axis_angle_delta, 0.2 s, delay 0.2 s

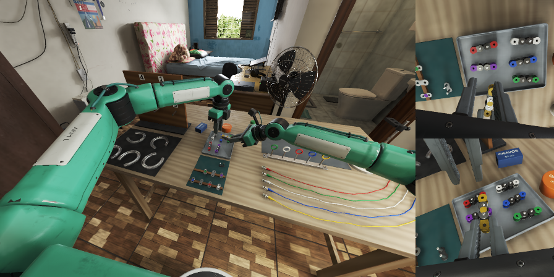R 671 1 98, 31 74 -60, 93 -38 1, 14. L 686 76 133, 1 4 -100, 91 -41 -1, 24. Camera 141 16 521, 76 15 -63, 20 -98 0

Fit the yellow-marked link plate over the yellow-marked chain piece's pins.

right position: 2.2 1.0 -1.9; rotation: 0.01 0.07 1.00 2.5; gripper: 0.0
left position: -0.5 5.5 1.1; rotation: -0.30 -0.90 0.31 0.1
